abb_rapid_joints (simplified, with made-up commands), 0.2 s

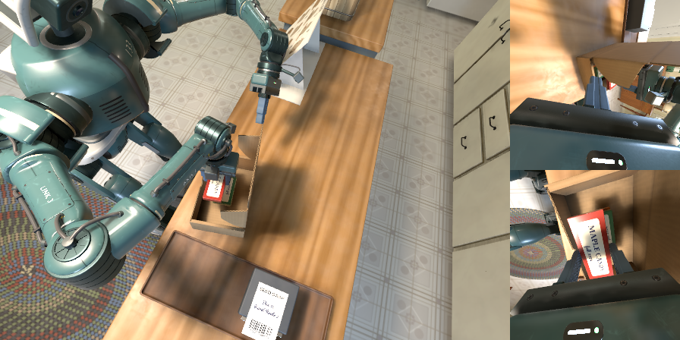R joints 103 32 -98 111 100 -86 -21, 399 -92 106, 0 -2 -100, 99 15 0, 51. L joints 85 55 -77 109 113 -60 35, 458 104 168, 10 -70 -71, -28 -70 66, 0. Torso joints 305. Base. Camera 543 -373 762, -7 46 -88, 95 31 9
T_ROB_R: MoveAbsJ [103.1,32.2,-98.5,111.4,99.6,-85.5,-20.6], v10, fine, tool0;
T_ROB_R: g_MoveTo 51.3;
T_ROB_L: MoveAbsJ [85.0,55.4,-77.3,108.5,113.3,-59.9,34.6], v10, fine, tool0;
T_ROB_L: g_MoveTo 0.0;
Set_torso [304.6];
Set_base [0.0,0.0,0.0];

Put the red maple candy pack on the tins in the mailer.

T_ROB_R: MoveAbsJ [102.8,30.8,-98.2,109.9,99.4,-85.3,-20.5], v50, fine, tool0;
T_ROB_R: g_MoveTo 49.2;
Set_base [0.2,0.0,0.0];
